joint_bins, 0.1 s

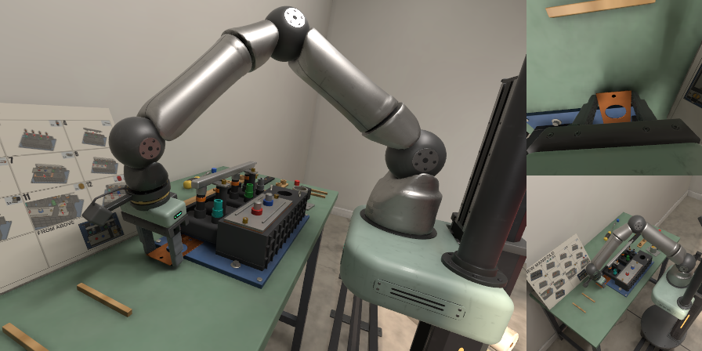R joints -15 52 38 95 -45 61 -15, 455 313 20, -1 -24 -97, 100 -2 0, 59. Torso joints 545. Base. Camera 135 655 311, 35 -90 -26, -91 -39 12

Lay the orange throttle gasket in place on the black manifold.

125 130 128 124 128 130 128 113 128 128 128 128
